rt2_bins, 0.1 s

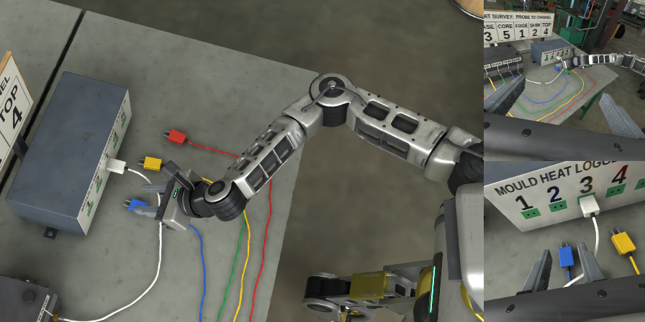R 624 -99 58, 76 -3 -65, -4 -100 0, 39. L 266 299 373, 63 -70 -33, -74 -67 1, 110. Camera 460 249 1108, -1 -42 -91, -97 -23 11

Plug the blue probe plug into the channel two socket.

0 131 128 119 128 128 128 166 128 128 128 128 128 128 0
